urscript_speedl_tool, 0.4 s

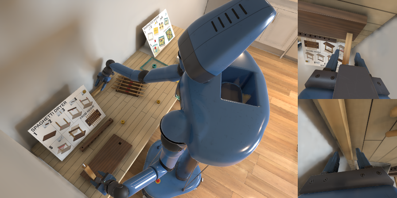R -365 1194 986, -47 80 -37, 82 24 -53, 52. L -253 1115 261, -69 58 44, -54 -1 -84, 50. Base. Camera 1234, 3 81 59, 100 -4 0

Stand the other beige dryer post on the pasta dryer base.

speedl(in_tool([0.010, 0.004, 0.026, 0.00, 0.00, 0.01]), a=5) # right
rq_move(115) # right
speedl(in_tool([0.000, 0.000, 0.000, 0.00, 0.00, 0.00]), a=5) # left
rq_move(118) # left
set_base([0.000, 0.000, 0.000])
